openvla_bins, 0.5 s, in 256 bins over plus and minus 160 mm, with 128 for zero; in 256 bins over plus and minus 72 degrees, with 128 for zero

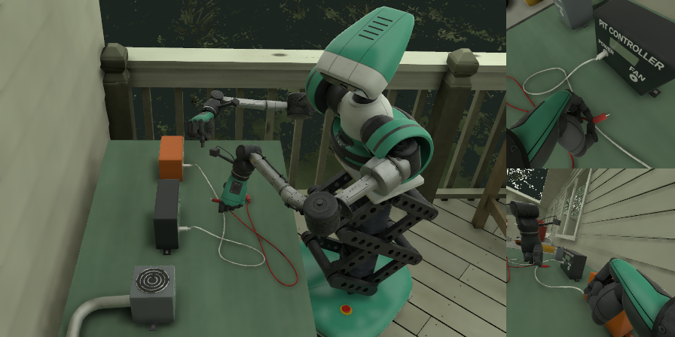R -184 -88 1932, -1 98 -17, -49 -16 -86, 0, tips 21 44 80, 17 46 124, 6 44 75, -10 40 66, -22 38 60. L -103 116 1760, -29 40 87, 17 -87 46, 0, tips 17 -36 107, 19 -52 108, 6 -44 67, -10 -42 59, -22 -40 54. Base. Camera 1933, 5 -79 -61

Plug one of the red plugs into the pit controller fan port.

128 128 128 128 128 128 0 128 128 128 128 128 128 128 128 128 128 128 128 128 128 128 92 136 118 137 112 106 1 128 128 128 128 128 128 128 128 129 128 128 129 128 128 129 128 128 128
